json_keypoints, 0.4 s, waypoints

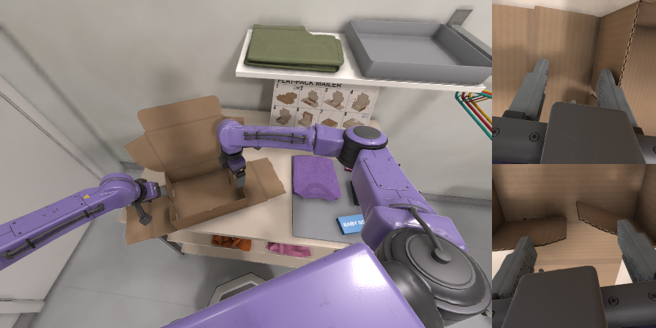R 504 -117 869, 1 0 -100, 99 17 1, 92. L 527 172 837, 36 -18 -92, -7 -98 16, 55. Base. Head -20 54. Camera 114 -23 1471, 56 -20 -81, -34 -94 0
{"right": {"points": [501.9, -117.1, 988.9, 448.3, -126.0, 868.1, 559.0, -107.1, 869.8]}, "left": {"points": [484.8, 193.5, 947.6, 524.7, 135.2, 843.6, 530.2, 209.2, 831.4]}, "base": [0.0, 0.0, 0.000], "head": [-0.348, 0.941]}

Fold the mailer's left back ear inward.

{"right": {"points": [505.0, -118.9, 973.8, 448.1, -128.1, 854.2, 560.6, -109.5, 853.5]}, "left": {"points": [511.9, 104.0, 940.5, 568.4, 55.6, 839.1, 572.2, 130.7, 833.3]}, "base": [-0.1, 0.0, 0.000], "head": [-0.350, 0.940]}
